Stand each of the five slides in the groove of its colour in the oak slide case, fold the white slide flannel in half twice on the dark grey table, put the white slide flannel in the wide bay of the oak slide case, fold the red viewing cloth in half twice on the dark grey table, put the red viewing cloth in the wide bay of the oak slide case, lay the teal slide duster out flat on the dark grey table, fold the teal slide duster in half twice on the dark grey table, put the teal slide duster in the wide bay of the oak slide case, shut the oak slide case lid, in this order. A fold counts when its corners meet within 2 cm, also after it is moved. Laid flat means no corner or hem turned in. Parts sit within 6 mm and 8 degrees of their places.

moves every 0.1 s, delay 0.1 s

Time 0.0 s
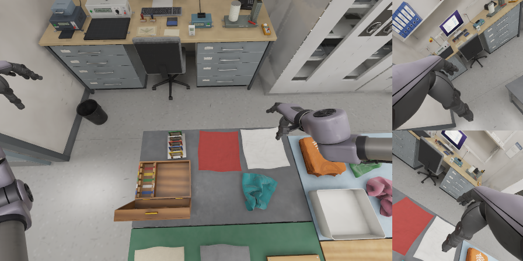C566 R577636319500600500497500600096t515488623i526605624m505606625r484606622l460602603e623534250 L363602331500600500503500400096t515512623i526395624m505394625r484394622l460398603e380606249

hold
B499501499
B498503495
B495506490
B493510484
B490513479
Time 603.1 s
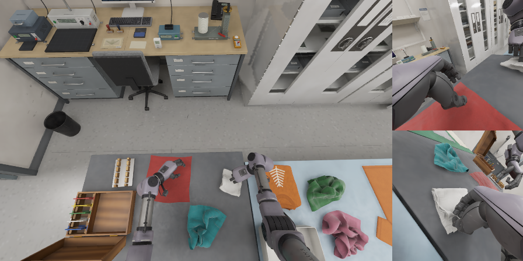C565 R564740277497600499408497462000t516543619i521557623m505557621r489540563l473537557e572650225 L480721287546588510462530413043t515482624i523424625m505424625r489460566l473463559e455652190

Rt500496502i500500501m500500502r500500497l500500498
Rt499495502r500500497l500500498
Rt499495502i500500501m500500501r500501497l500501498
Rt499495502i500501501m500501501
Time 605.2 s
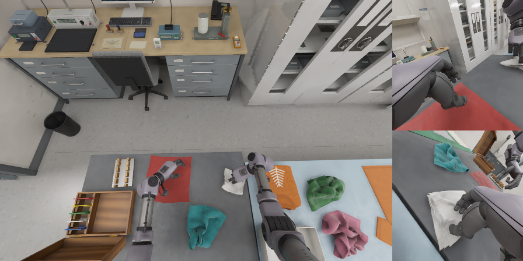C565 R565740277498600499408498462030t515527623i523572625m505573624r489540564l473538557e572650224 L480722287547588510462530413043t515482624i523424625m505424625r489460566l473463559e455652190

Rt500503500r500500497l500500498
Rt500497502m500499501r500500497l500500498
Rt499496502r500500497l500500498
Rt499495502i500500501m500500501r500501498l500501498
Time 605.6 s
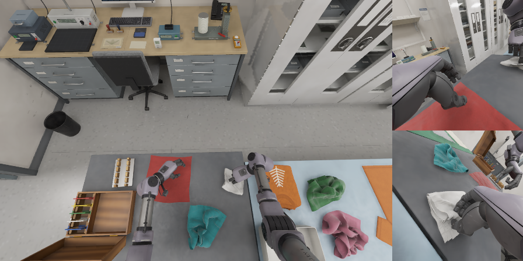C565 R564740277497600499408497462019t516535622i522568624m505569624r489540561l473538555e572650225 L480721287547588510462530413043t515482624i523424625m505424625r489460566l473463559e455652190

Rl500501499
Rr500501501l500501501
Ri500499500r500500502l500500502
R501502499499500501500t499495501r500500503l500500503
R501501500499500503500r500499503
R502501500498500505500l500500502
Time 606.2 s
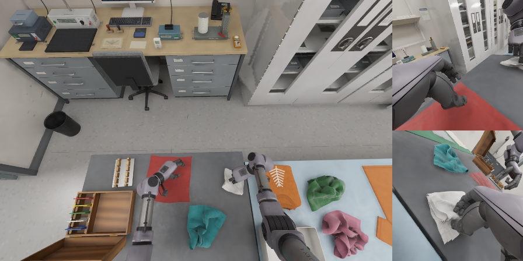C565 R564740277496600498408496462020t515534623i522568625m505569625r489541561l473538555e572650225 L480721287547588510462530413043t515482624i523424625m505424625r489460566l473463559e455652190

R502501500498500505500r500500502
R501501500498500505500l500499501
R501501499498500505500i500501500
R501501499498500505500t500488502i500504500m500502500r500500502l500499502
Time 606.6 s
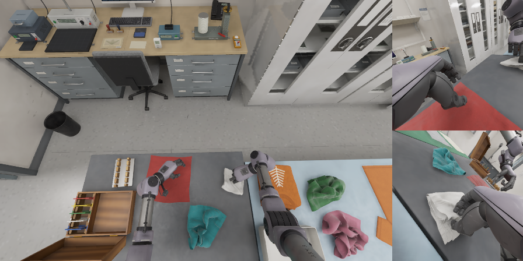C565 R564740277490599496408489462020t515533623i522567625m505569625r489541564l473538557e574649229 L480721287547588510462530413043t515482624i523424625m505424625r489460566l473463559e455652190

Rt500483502i501507500m500506500l500500502
R500501499t500480502
Rt500480501i500504500
Rt499482501
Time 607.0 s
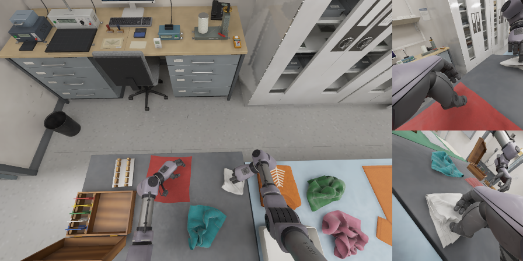C565 R564739277486599494409484462033t516526623i523574625m505574625r489541566l473538559e575648231 L480721287547588510462530413043t515482624i523424625m505424625r489460566l473463559e455652190

Rt499484501
Rt499486501
hold
hold
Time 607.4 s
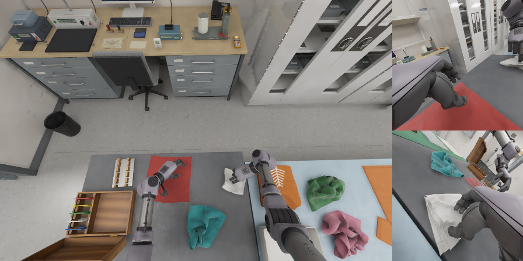C565 R564739277486599495409485462043t515517624i523575625m505575625r489541566l473538560e575648230 L480722287547588510462530413043t515482624i523424625m505424625r489460566l473463559e455652190

R501502498
R501500498t499490501
R501498498
R500497499t500496500
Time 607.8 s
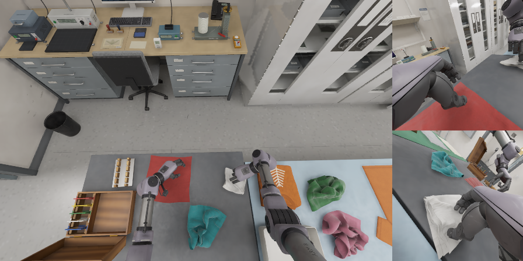C565 R564738277486599495409485462048t515512625i523575625m505575625r489541566l473538560e575648230 L480721287547588510462530413043t515482624i523424625m505424625r489460566l473463559e455652190

R500496499t500501500
R500495500t500505500
R499494503500501499500t501508500
R498494505500503499500t501508499
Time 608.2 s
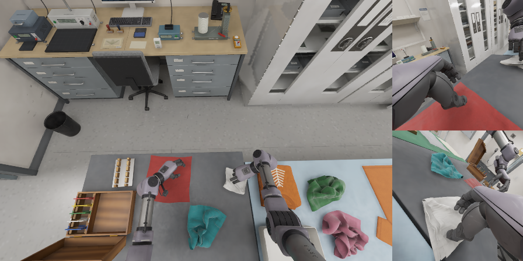C565 R564737277486599494409485462051t514509625i523575625m505575625r489541566l473538560e576649228 L480721287547588510462530413043t515482624i523424625m505424625r489460566l473463559e455652190

R497495506501504499500
R497495506501504498500t500503500
R497495507500503498500
R496494508500503499500
